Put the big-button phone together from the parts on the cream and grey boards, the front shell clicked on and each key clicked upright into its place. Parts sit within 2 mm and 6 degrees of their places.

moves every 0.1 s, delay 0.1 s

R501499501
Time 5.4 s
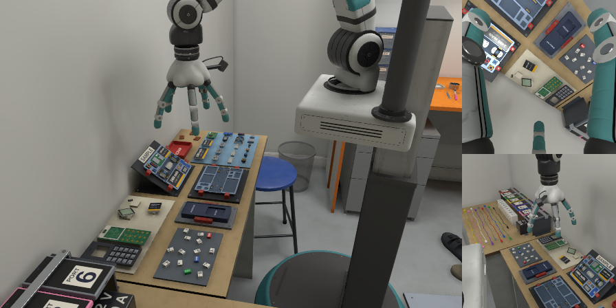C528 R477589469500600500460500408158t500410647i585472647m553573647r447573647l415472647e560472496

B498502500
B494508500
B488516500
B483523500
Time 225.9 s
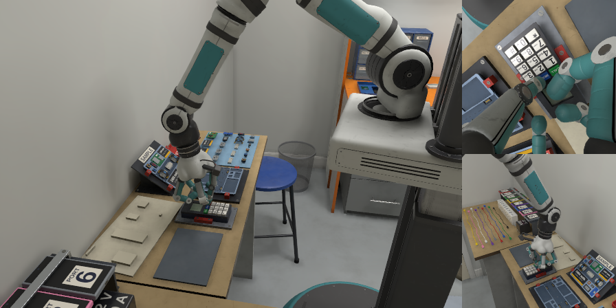C528 R487647458526597494406526520020t500500647i525491609m516522608r484522609l475491608e529503461

R501514501
hold
R500506501
R500497501
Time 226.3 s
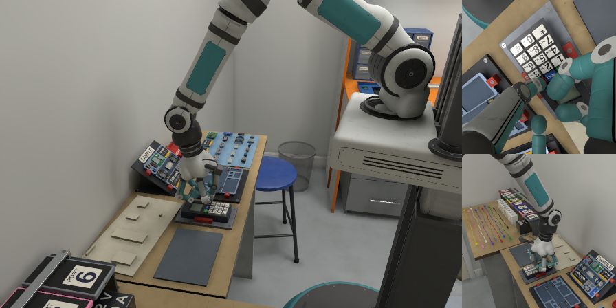C528 R487648459525597494405526520021t500501646i525491609m516522608r484522609l475491608e529503461

R500493501
R501494500
hold
hold
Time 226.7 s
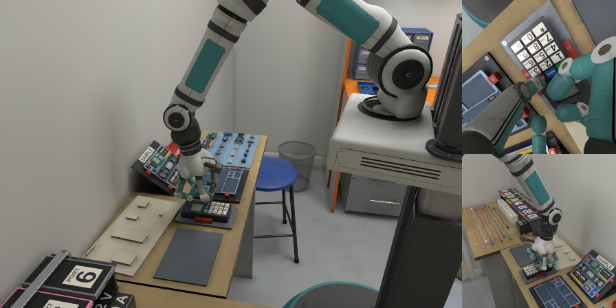C528 R487646459525597495405526520020t500500647i525491609m516522608r484522609l475491608e530502461

R507499499
R512500498
R510500499
R505502500
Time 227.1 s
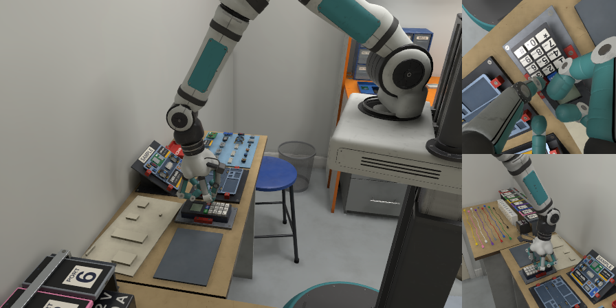C528 R489646458525597495405525520020t500500647i525491609m516522608r484522609l475491608e531501461

R502510501
R501516500
R500514500
R500512501
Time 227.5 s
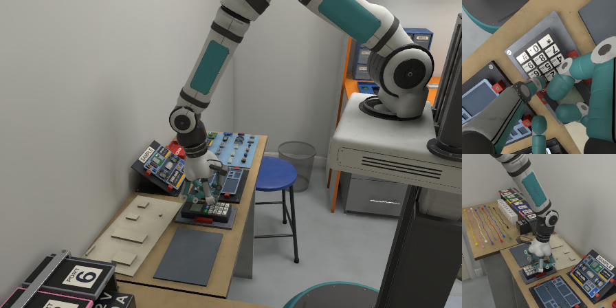C528 R490648458525597495405526520020t500500646i525491609m516522608r484522609l475491608e530502461

R499503501
R499495500
R499494493
R499497486
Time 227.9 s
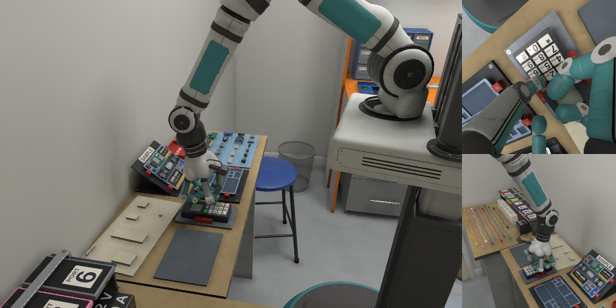C528 R490647458525597495405526520021t500500647i525491609m516522608r484522609l475491608e531501460

R500508488
R501516496
R500514500
R500512500
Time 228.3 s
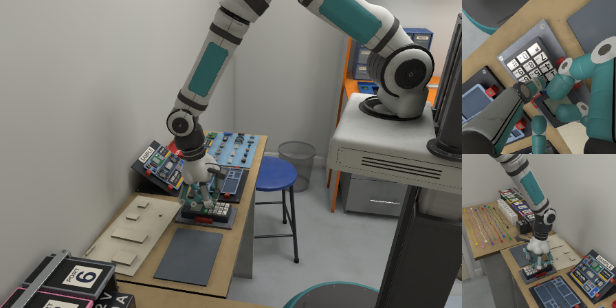C528 R489648454525597495405526520021t500501646i525491609m516522608r484522609l475491608e529502458

R500504500
R500495499t500499501
R499494492
R499497486
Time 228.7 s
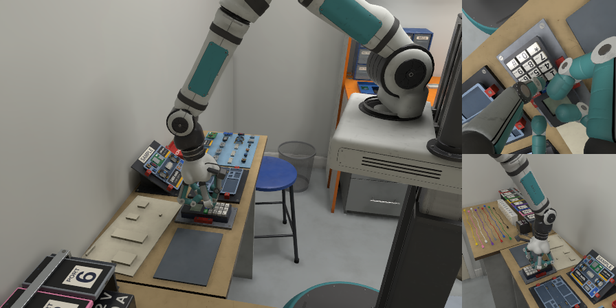C528 R489647454525597495405526520020t500500647i525491609m516522608r484522609l475491608e530502458

R500507489
R500515497
R500514500
R500512500
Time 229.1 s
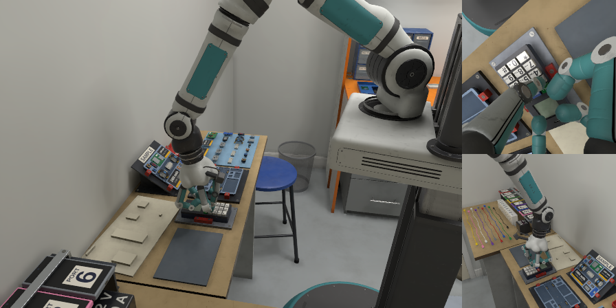C528 R488647450525597495405526520020t500500647i525491609m516522608r484522609l475491608e529503456

R500504500
R501495500
R507494499
R513496499
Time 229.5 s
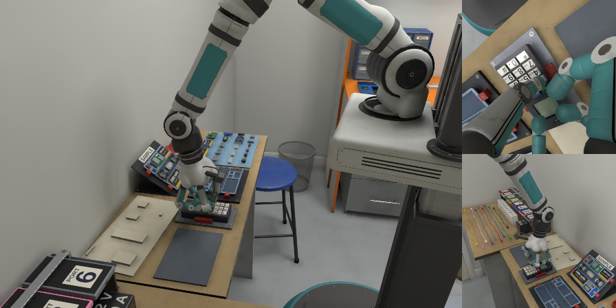C528 R488647449525597495405526520021t500500647i525491609m516522608r484522609l475491608e531501456

R511499499
R505501500
R500509501
R500515501
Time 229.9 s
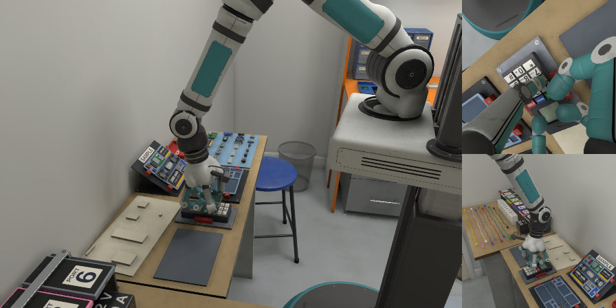C528 R491647449525597495405525520021t500499647i525491609m516522608r484522609l475491608e531501456

R501514501
R501512500t500501499
R500504501
R500495502
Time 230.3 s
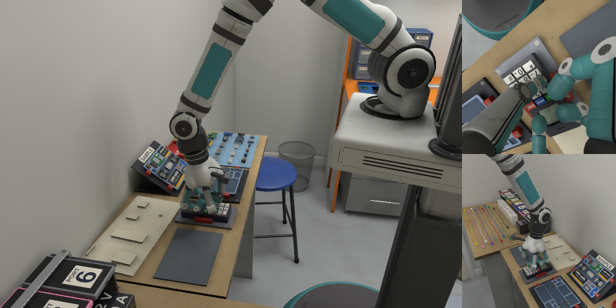C528 R492648449525597495405526520020t500500646i525491609m516522608r484522609l475491608e530502456

R502494509
R505497516
R504508512
R502515505
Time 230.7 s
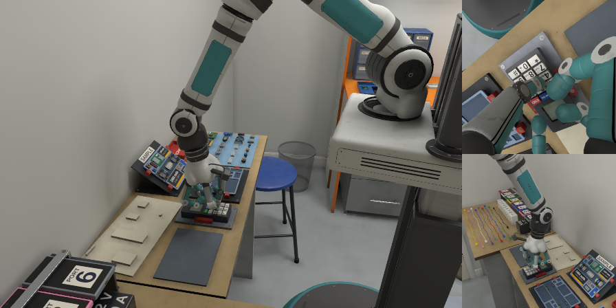C528 R492647453525597494405525520020t500500646i525491609m516522608r484522609l475491608e531501458

R501514501
R501512500
R500503501t500500501
R500495502
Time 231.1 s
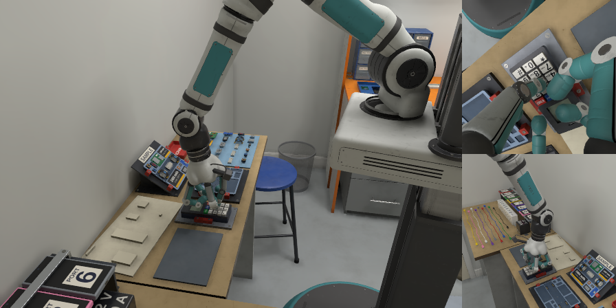C528 R493648453525597495405526520022t500502645i525491609m516522608r484522609l475491608e531501458

R502494509t500498502
R505497515
R504507512t500499500
R502515504
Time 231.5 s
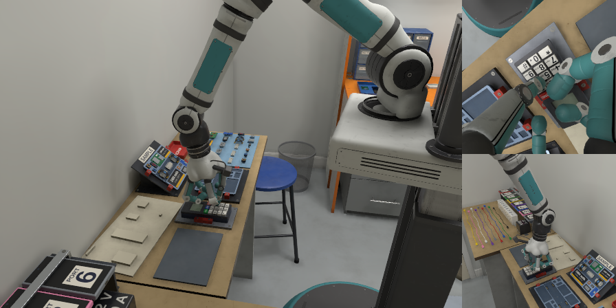C528 R493647457525597494405526520020t500500647i525491609m516522608r484522609l475491608e531500460

R501514501
R501512501
R500504501
R500495501
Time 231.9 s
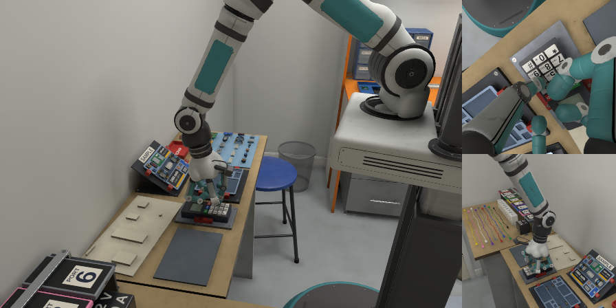C528 R493648457525597494405526520020t500500646i525491609m516522608r484522609l475491608e531500460

R501494501
R502495500
R502497500
R501498500
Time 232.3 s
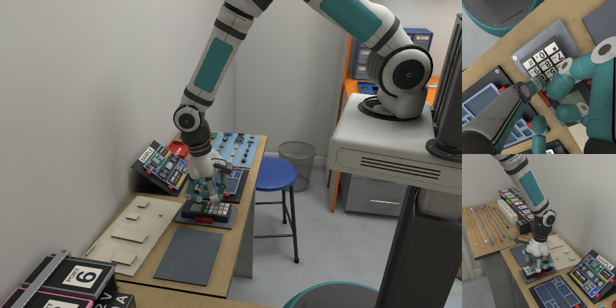C528 R493646458525597495405526520020t500500647i525491609m516522608r484522609l475491608e532499460

R502499500
R507500499
R511500498
R509501499
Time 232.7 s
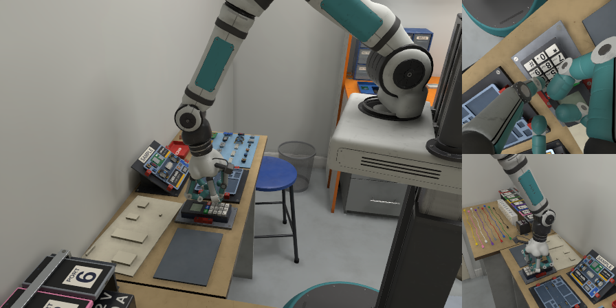C528 R495646457525597495405525520020t500500646i525491609m516522608r484522609l475491608e533498460

R504503500
R502509500
R501515500
R501514501
